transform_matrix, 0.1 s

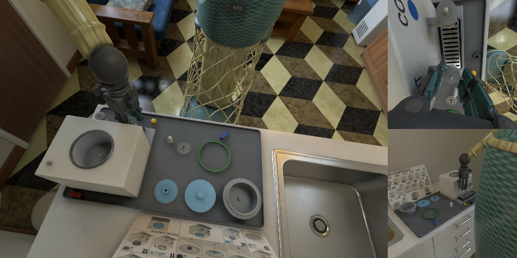R 645 -263 144, 5 1 -100, -97 25 -5, 38. Base. Camera 919 -3 708, -46 -6 -88, -24 97 6
matrix: -0.250 -0.967 0.052 0.645 -0.968 0.250 0.009 -0.263 -0.022 -0.048 -0.999 0.144; gripper: 0.038
base: 0.000 0.000 0.000

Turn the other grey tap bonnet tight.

matrix: -0.264 -0.963 0.053 0.645 -0.964 0.265 0.011 -0.264 -0.024 -0.049 -0.999 0.144; gripper: 0.046
